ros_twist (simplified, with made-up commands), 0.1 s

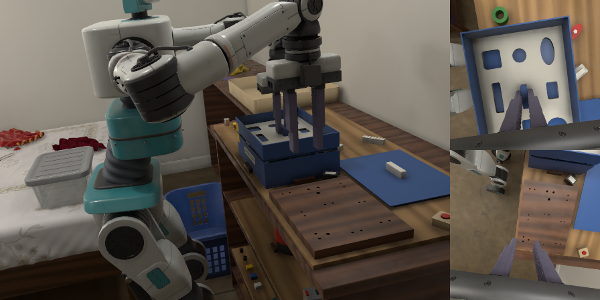R 370 -423 214, 0 0 -100, 100 7 0, 37. L 424 -33 121, -1 10 -99, 100 8 0, 14. Base. Camera 132 -1187 510, 10 93 -35, 99 -14 -10

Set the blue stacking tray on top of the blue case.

right_twist: {linear: {x: 0.000, y: 0.000, z: 0.000}, angular: {x: 0.00, y: 0.00, z: 0.00}}
right_gripper: {position: 0.037}
left_twist: {linear: {x: -0.003, y: 0.006, z: -0.014}, angular: {x: 0.00, y: 0.00, z: 0.00}}
left_gripper: {position: 0.000}
cmd_vel: {linear: {x: 0.000, y: 0.000}, angular: {z: 0.00}}
